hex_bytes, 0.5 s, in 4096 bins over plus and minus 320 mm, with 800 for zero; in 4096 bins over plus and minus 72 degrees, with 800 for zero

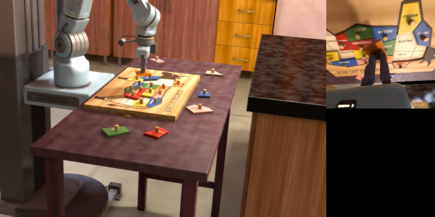R -48 479 1734, -1 100 1, 11 -1 99, 11. Base. Camera 575, 2 35 94, 100 -5 0

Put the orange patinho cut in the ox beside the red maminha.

8604F58567F77F7AA6E21800800800
